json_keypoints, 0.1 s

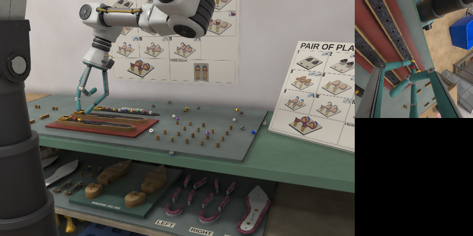R 393 117 71, -31 25 -92, -50 78 38, 39, tips 0 -17 199, -38 -22 123, -15 8 200. Base. Camera -457 -575 361, 88 37 -30, 38 -93 -3
{"arm": {"points": [430.5, 86.7, 180.8, 407.7, 93.5, 59.5, 378.0, 139.6, 82.2], "thumb": [0.0, -17.3, 199.5], "index": [-37.9, -21.7, 122.6], "middle": [-15.1, 8.5, 199.9]}, "base": [0.0, 0.0, 0.000]}

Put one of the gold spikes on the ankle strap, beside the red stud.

{"arm": {"points": [424.5, 88.4, 183.2, 417.7, 106.3, 61.1, 365.7, 127.0, 81.6], "thumb": [0.0, -17.2, 199.5], "index": [-37.9, -21.6, 123.1], "middle": [-15.8, 9.0, 200.1]}, "base": [0.0, 0.2, 0.000]}
